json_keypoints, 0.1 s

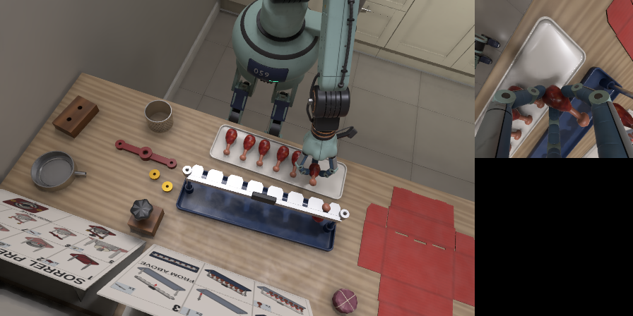R 442 213 68, 17 18 -97, 98 6 18, 29, tips 0 -23 144, 19 11 144, -19 11 144. Base. Camera 908 40 910, -46 -5 -89, -27 96 9
{"arm": {"points": [421.7, 191.7, 184.0, 418.0, 211.6, 63.2, 465.8, 214.5, 72.0], "thumb": [0.0, -23.3, 144.4], "index": [19.1, 10.6, 143.9], "middle": [-19.0, 11.1, 143.8]}, "base": [0.0, 0.0, 0.000]}

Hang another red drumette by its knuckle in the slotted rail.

{"arm": {"points": [414.1, 185.7, 180.9, 437.4, 209.1, 64.3, 469.1, 211.7, 76.1], "thumb": [0.0, 5.3, 127.7], "index": [-15.0, -8.4, 117.5], "middle": [14.9, -8.5, 117.5]}, "base": [0.2, -0.1, 0.000]}
